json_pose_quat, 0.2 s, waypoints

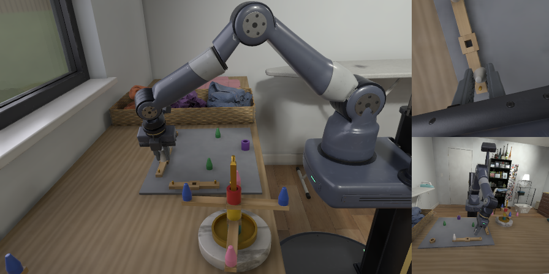R 635 -20 65, 0 -34 -94, -100 -1 1, 21. Camera 422 775 524, 8 -89 -44, -100 -6 -5
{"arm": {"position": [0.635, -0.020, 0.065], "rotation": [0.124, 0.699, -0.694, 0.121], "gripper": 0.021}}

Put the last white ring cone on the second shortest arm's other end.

{"arm": {"position": [0.635, -0.017, 0.063], "rotation": [0.123, 0.699, -0.694, 0.121], "gripper": 0.010}}
